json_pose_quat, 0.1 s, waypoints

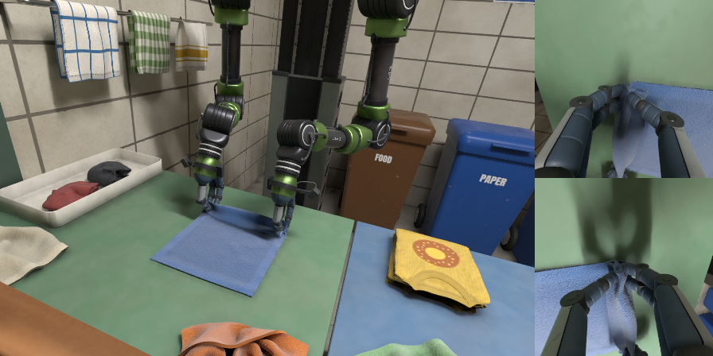R 367 -119 833, -14 0 -99, -99 0 14, 5, tips 0 -15 146, 12 6 147, -12 7 147. L 366 93 832, -14 0 -99, 99 0 -14, 2, tips 0 11 146, 12 -7 148, -12 -8 146. Base. Camera 1011 264 1273, -86 -29 -43, -36 93 8
{"right": {"position": [0.367, -0.119, 0.833], "rotation": [0.051, 0.705, -0.706, -0.050], "gripper": 0.005, "thumb": [0.000, -0.015, 0.146], "index": [0.012, 0.006, 0.147], "middle": [-0.012, 0.007, 0.147]}, "left": {"position": [0.366, 0.093, 0.832], "rotation": [0.049, -0.707, -0.704, 0.049], "gripper": 0.002, "thumb": [0.000, 0.011, 0.146], "index": [0.012, -0.007, 0.148], "middle": [-0.012, -0.008, 0.146]}, "base": [0.000, 0.000, 0.000]}

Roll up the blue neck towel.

{"right": {"position": [0.363, -0.120, 0.841], "rotation": [0.021, 0.706, -0.708, -0.020], "gripper": 0.019, "thumb": [0.000, -0.021, 0.145], "index": [0.012, 0.020, 0.146], "middle": [-0.012, 0.020, 0.146]}, "left": {"position": [0.362, 0.091, 0.838], "rotation": [0.020, -0.708, -0.706, 0.019], "gripper": 0.020, "thumb": [0.000, 0.021, 0.145], "index": [0.012, -0.020, 0.146], "middle": [-0.012, -0.020, 0.146]}}
